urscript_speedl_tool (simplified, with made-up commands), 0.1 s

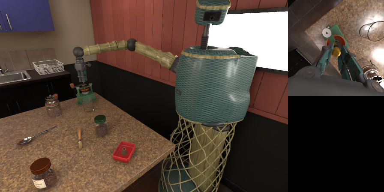R -535 425 1291, 0 100 -1, -14 -1 -99, 24. Base. Camera 637, 0 41 91, 100 0 0

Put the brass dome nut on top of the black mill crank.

speedl(in_tool([0.000, 0.000, 0.000, -0.02, 0.07, -1.05]), a=5)
rq_move(255)
set_base([0.000, 0.000, 0.00])
